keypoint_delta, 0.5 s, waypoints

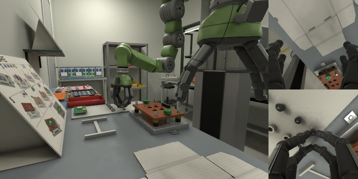R -63 189 707, -4 100 -8, 89 0 -46, 7, tips 18 -12 147, 18 12 146, -18 4 146, -18 -6 146. L 164 55 272, 0 100 0, -98 0 19, 126, tips 18 74 147, 18 -74 147, -18 -74 147, -18 74 147. Base. Camera 228, 0 16 99, 100 1 0

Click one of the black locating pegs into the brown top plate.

R501508499506500497493500504t500513494i501482492m500485493r500516493 L500500500501500501501501499 B499500500
